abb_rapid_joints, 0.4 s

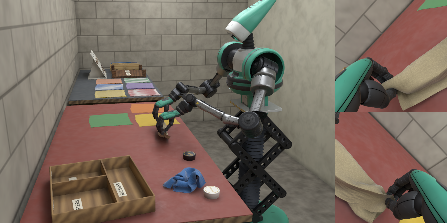R joints 23 38 -40 120 9 -68 42, 494 -119 67, 21 0 -98, 96 17 21, 0, tips 16 46 122, 21 60 126, 3 56 125, -13 52 122, -27 54 109. L joints 29 36 -47 117 7 -70 46, 501 93 66, 22 1 -98, -96 18 -21, 0, tips 16 -44 122, 21 -59 126, 4 -55 124, -13 -52 122, -27 -54 110. Torso joints 278. Base. Camera 742 1686 641, -16 -95 -28, -99 16 0
T_ROB_R: MoveAbsJ [23.2,38.2,-39.6,119.7,9.2,-68.0,41.8], vmax, fine, tool0;
T_ROB_R: g_MoveTo 0.0;
T_ROB_R: Set_thumb [15.9,45.8,121.6];
T_ROB_R: Set_index [20.7,59.7,126.0];
T_ROB_R: Set_middle [3.5,56.0,125.2];
T_ROB_R: Set_ring [-12.6,52.0,121.8];
T_ROB_R: Set_little [-27.1,54.0,109.2];
T_ROB_L: MoveAbsJ [29.2,36.1,-46.7,116.9,6.8,-69.5,45.8], vmax, fine, tool0;
T_ROB_L: g_MoveTo 0.0;
T_ROB_L: Set_thumb [15.8,-44.5,122.0];
T_ROB_L: Set_index [20.5,-59.3,125.7];
T_ROB_L: Set_middle [4.2,-55.5,124.3];
T_ROB_L: Set_ring [-12.8,-51.8,121.9];
T_ROB_L: Set_little [-27.5,-53.8,109.6];
Set_torso [277.8];
Set_base [0.0,0.0,0.0];

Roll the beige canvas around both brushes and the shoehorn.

T_ROB_R: MoveAbsJ [20.3,38.5,-39.6,120.5,-1.3,-61.0,45.1], vmax, fine, tool0;
T_ROB_R: Set_thumb [17.9,65.8,111.6];
T_ROB_R: Set_index [19.8,41.7,119.0];
T_ROB_R: Set_middle [4.3,49.5,122.0];
T_ROB_R: Set_ring [-12.6,51.0,121.8];
T_ROB_R: Set_little [-27.1,53.1,109.2];
T_ROB_L: MoveAbsJ [26.3,36.7,-47.1,118.0,-3.9,-63.6,49.5], vmax, fine, tool0;
T_ROB_L: Set_thumb [18.1,-65.0,112.0];
T_ROB_L: Set_index [19.8,-43.0,119.5];
T_ROB_L: Set_middle [4.6,-50.5,121.8];
T_ROB_L: Set_little [-27.3,-54.3,109.6];
Set_base [0.1,0.1,0.0];
